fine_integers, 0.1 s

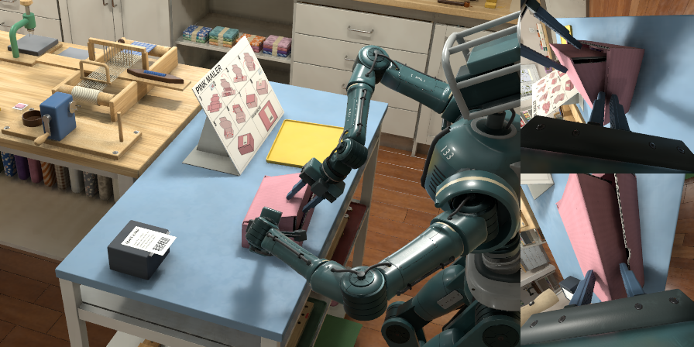R 462 27 110, 59 1 -81, -81 -1 -59, 45. L 516 130 82, 12 -80 -58, 15 60 -79, 10. Base. Camera 195 1510 1199, 20 -81 -56, -97 -26 3
46224,2734,11037,-18649,18455,-5937,4482,51645,13046,8198,1150,26455,-13341,1030,0,0,0

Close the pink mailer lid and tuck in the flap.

45836,2661,10945,-19220,19151,-5235,4881,51565,13080,7323,1172,26662,-13116,934,-10,10,5
